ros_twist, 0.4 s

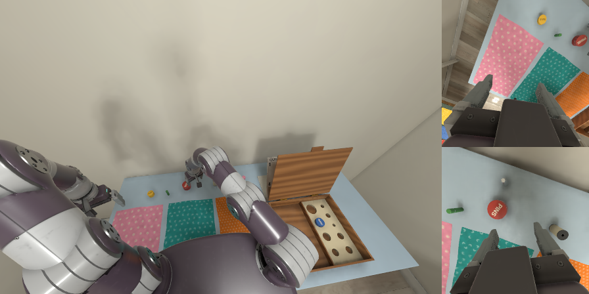R 530 89 110, 16 9 -98, 47 -88 0, 76. L 308 406 333, 1 0 -100, 34 -94 0, 94. Base. Camera 22 -8 929, 68 -9 -72, -14 -99 0

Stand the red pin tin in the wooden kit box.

right_twist: {linear: {x: -0.002, y: -0.009, z: 0.002}, angular: {x: 0.01, y: 0.00, z: 0.00}}
right_gripper: {position: 0.076}
left_twist: {linear: {x: -0.001, y: -0.010, z: 0.004}, angular: {x: 0.01, y: 0.00, z: 0.00}}
left_gripper: {position: 0.094}
cmd_vel: {linear: {x: 0.009, y: 0.048}, angular: {z: 0.000}}
